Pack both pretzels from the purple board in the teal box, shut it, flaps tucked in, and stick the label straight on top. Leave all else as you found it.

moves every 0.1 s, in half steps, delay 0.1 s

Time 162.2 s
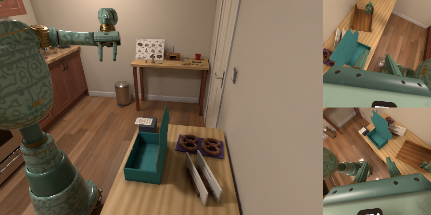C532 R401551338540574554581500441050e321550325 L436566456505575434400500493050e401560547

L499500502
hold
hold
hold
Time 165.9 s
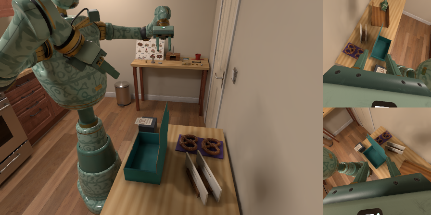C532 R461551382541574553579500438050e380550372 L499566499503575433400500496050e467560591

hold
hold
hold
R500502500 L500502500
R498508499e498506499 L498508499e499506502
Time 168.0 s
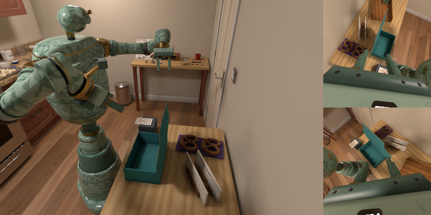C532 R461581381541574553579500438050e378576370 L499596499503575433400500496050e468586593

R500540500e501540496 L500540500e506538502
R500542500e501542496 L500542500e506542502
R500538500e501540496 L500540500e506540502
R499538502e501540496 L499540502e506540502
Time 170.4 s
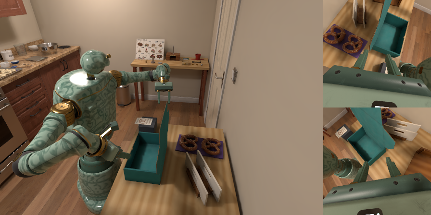C532 R461633381541574553578501438050e378630363 L499649498502575434400500496050e478640596

R499540502e500542494 L497540501e510542502
R499540502e500542494 L500540500e512542502
R497540501e500544494 L500540500e512544502
R497538501e500544494 L498538499e513544500
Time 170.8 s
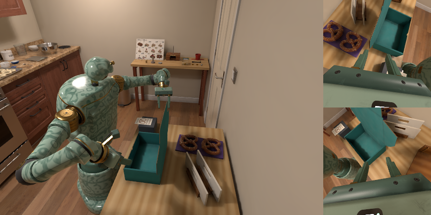C532 R461642381541575553578501438050e378639362 L499657499502575434400500496050e480649597

R497534501e502542494 L497534501e513542500
R497528501e507540494 L497528501e515538499
R497520501e504532495 L497520501e511530500
R497512501e501520496 L497514501e506518500
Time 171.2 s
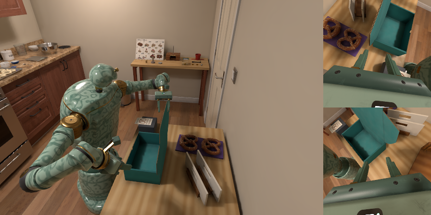C532 R461649382541575553578501438050e379648361 L499664499502575434400499496050e483657597

R497506501e498510499 Le501508503
R497502501501500498500e498504499
hold
L498502499501500498500
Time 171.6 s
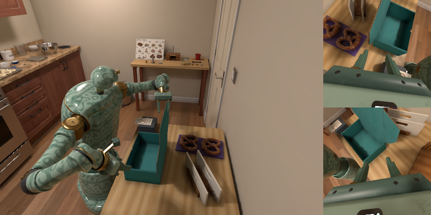C532 R461650382542574553578500438050e379651360 L499665499502575434400500496050e484660597

hold
hold
L541500511499474502500
L584500520501448503500
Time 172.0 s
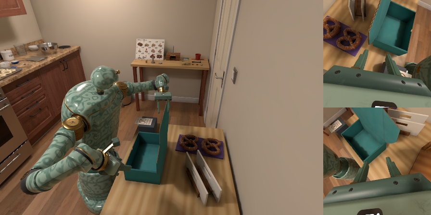C532 R461650382542574553578500438050e379651360 L499665499504575434400500494050e484660597

L601500527503436503500
L601500527503432503500
L600500529504432501500
L600500529504434501500
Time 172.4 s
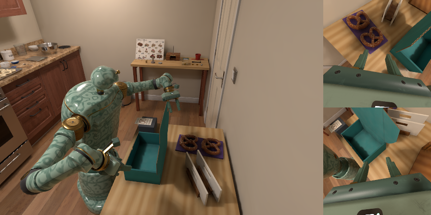C532 R461650382542574553578500438050e379651360 L523666505534577446417499445050e485657596

L600500530506434502500
L591500530506436502500
L557498519502458501500
hold
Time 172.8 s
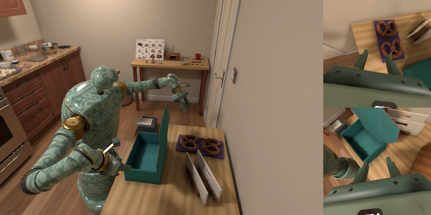C532 R461650382542574553578500438050e379651360 L540666510550579465444499417050e488654591

L501498503
hold
hold
hold
hold
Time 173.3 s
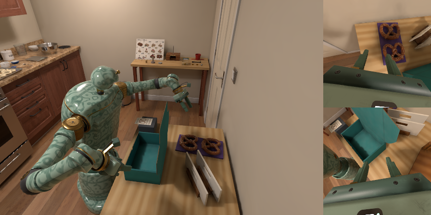C532 R461650382542574553578500438050e379651360 L541666511552579466446499416050e489653590

L498500499
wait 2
L498498499
hold
L523506502500490500500
L567520510500472500500
L596534501502462501500e523496449
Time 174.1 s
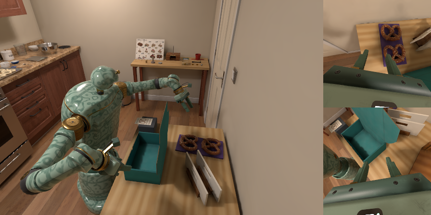C532 R461650382542574553578500438050e379651360 L545667511553579469451499413050e489653589

L598540483502460501500e527482433
L577536454501466498500e527470422
L547530424501478498500e524466411
L523526404501488498500e518474406
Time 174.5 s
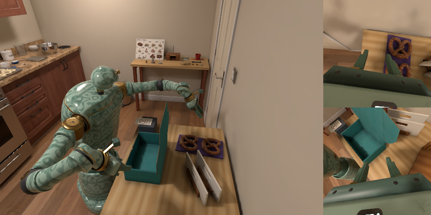C532 R461650382542574553578500438050e379651360 L563675505559579485475500403050e494650576

L507524394e512478404
L500524389499500497500e506488404
L498528390e501492400
L499544406e497508411
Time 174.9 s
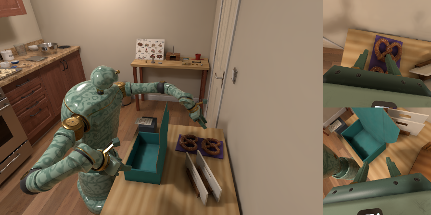C532 R461650382542574553578500438050e379651360 L565681482560579487478500402050e497646555

L498568435
L499568463
L499536487
hold
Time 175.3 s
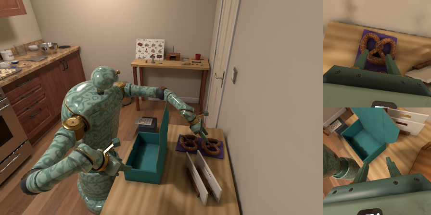C532 R461650382542574553578500438050e379651360 L566693470560579487478501402050e497650541

hold
hold
L516518491500502500500
L532536484500504500500
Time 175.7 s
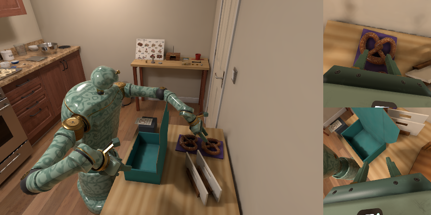C532 R461650382542574553578500438050e379651360 L566694470560579486478500403050e496651541

L535546481500504500500
L534542483498504499500
L528536489
L522528493
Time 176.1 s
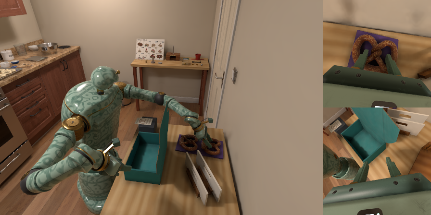C532 R461650382542574553578500438050e379651360 L573703466559579484475500403050e494656532

L512516496
hold
L500498500500500500500
L499498502
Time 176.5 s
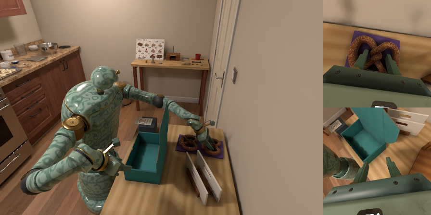C532 R461650382542574553578500438050e379651360 L576706466559579484474500403050e492658526

hold
L499500502500500500497
hold
hold
L498498499500500500497
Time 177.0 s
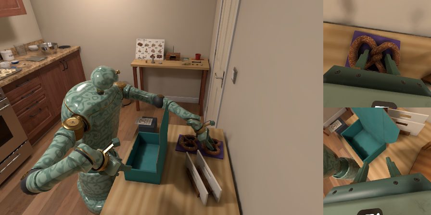C532 R461650382542574553578500438050e379651360 L576706466559579484474500403047e492658526

hold
L500498500500500500497
L499498502
L499498502500500500497
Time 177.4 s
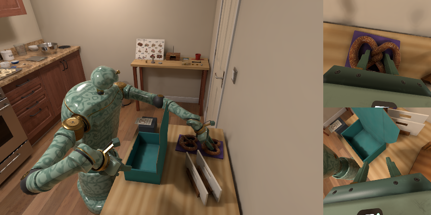C532 R461650382542574553578500438050e379651360 L576706466559579484474500403041e492658526

hold
L498498499500500500497
L498498499
L498498499500500500497
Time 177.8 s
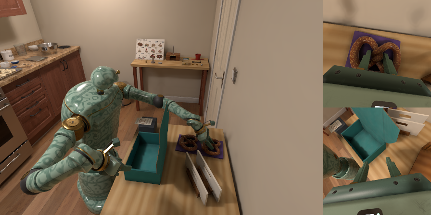C532 R461650382542574553578500438050e379651360 L576706466559579484474500403035e492658526

hold
L499498502500500500497
hold
L499500502500500500497
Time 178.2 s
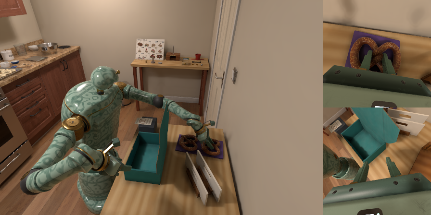C532 R461650382542574553578500438050e379651360 L576706466559579484474500403029e492658526

hold
L500498500498500499497
L500498500498500499497
L500500500500500500497
L499500502500500500497
